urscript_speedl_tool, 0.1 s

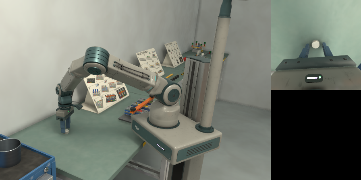R -335 663 1197, 0 100 0, -21 0 -98, 46. Base. Camera 691, 2 33 94, 100 -7 0

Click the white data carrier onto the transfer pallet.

speedl(in_tool([0.008, 0.000, 0.019, 0.00, 0.00, 0.00]), a=5)
rq_move(149)
set_base([0.000, 0.000, 0.00])
